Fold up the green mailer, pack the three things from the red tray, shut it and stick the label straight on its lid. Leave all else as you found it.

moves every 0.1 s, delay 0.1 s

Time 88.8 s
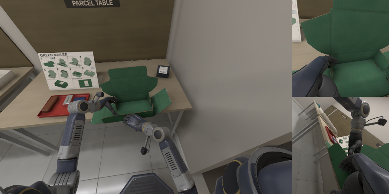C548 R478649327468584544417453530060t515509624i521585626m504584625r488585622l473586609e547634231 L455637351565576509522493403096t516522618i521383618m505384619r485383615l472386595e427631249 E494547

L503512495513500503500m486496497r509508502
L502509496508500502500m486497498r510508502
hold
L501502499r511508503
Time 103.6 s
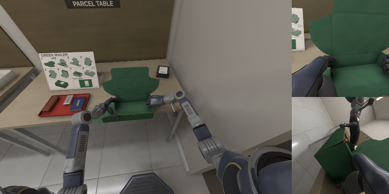C548 R510652367465585538407470481005t511535623i520555622m504556623r488557621l472561610e573623284 L455640352560577522522510403096t514525616i521382617m504382618r487381614l471385594e434634244 E494547

R503500495r500497499 Lt501499499
R503496495503497504500 Lt501499500
R501493495503497502500t509537481r500499499 Lt501500500m481493495
R499492496502497500500t508534483i500490496m501497499 Lt501500500
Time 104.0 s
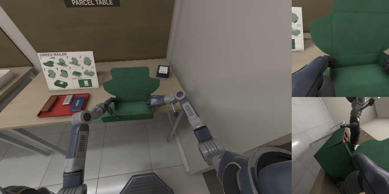C548 R510651365467586539406473482005t512535623i520555622m504556623r488557621l473561610e573624281 L455640351560577522522510403096t515524616i521382617m504382618r487381614l471385594e433634242 E494547

R497494497502496498500t505526489i500493497m500498499r500499500 Lm481493495
R496497498502496496500t501509497i500497499m500499499r500499500l499500500
R496499499502497495500t499499500i500500499m499500500r500501500l500501500e503494507 Lt500502500i500498499m481491494r520514502l500498499
R496499499501498495500t499498500i500501500m500502500r500502500l500503500 Lt499503499m481491493
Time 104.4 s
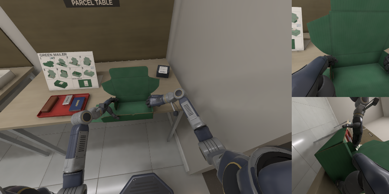C548 R510650365474588540404481479006t512535623i520556623m504556623r488557621l472560610e574622283 L455640351560577522522510403096t516524615i521382617m504382618r486380614l471384594e433634242 E494547

R497500500501499494500t500500499m500501500r500501500l500501500 L501501499500501498500r520514502
R497500500501499493500t500500499i500501500m500502500r500502500l500502500 L501500500502501499500
R497500500501499492500t500497499i500505500m500505500r500506500l500506500
R497500500501500492500t501495500i500510501m500507501r500509500l500508500 L501499500502500499500m482492493
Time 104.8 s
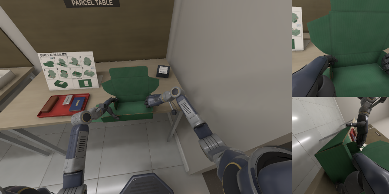C548 R509650365482590540403491478014t512530623i520559623m504558623r488559621l473563610e574620286 L455640351560576522522511403096t516527614i521381616m503380617r486379613l472384594e434634242 E494547

R498500500501500493500t502496501i501512502m500507502 L501499500503500499500
R499499500501500496500t503498501i501510502m500505502 Lr520515503
Rt502501501i501505501m500502501r500499500l500498500 Lt499500501m483492494
Rt501510499i500496500m500498500r500496500l500495500 Lm483491494
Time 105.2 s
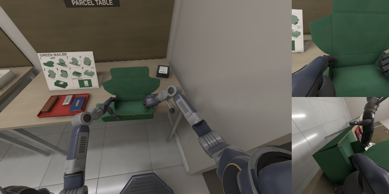C548 R508650365490591541403499477031t515524624i521572625m504567625r488567621l473570610e574619288 L455640351561576524522513403096t516527614i521381616m503380617r486379613l472384594e434634241 E494547

Rt501516497i500491499m500496499
Rt501513497i500493499 Lt498499500
Ri500494499m500496499r500498500l500498500 Lt497499500m484491494
Rt500505499r500498500 Lt498499500m484492494
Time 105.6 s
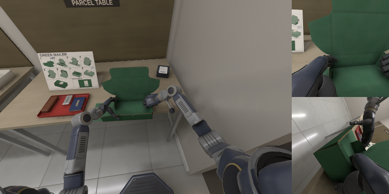C548 R508650365490591541403499478018t516532623i521567625m504564624r488563621l473565610e574619288 L455640351561576524522513403096t514527615i521381616m503379617r486379613l472384594e434634241 E494547

R500500499t499503499i500498499l500498500 L501499498501501500500t500499500r520516503
R500501500t499502500i500499500r500498500 L501499499502501500500t502499500
R501501501t499501500i500500501m500500501 L501498499503501499500
R501500501t499500500m500501501 L501498499504500499500m485492494
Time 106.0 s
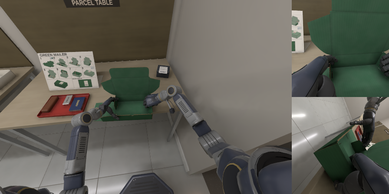C548 R508650366490591541403499478017t515532624i521566625m504562624r488561621l473563610e574619288 L455640351560576526522515404096t514526615i521381616m503380617r486379613l472384594e435635240 E494547

R501500500t499500500i500501500 Lt501500500r519517503
Rt499500500 L500499499
Rt500499500 Lr519517503
hold
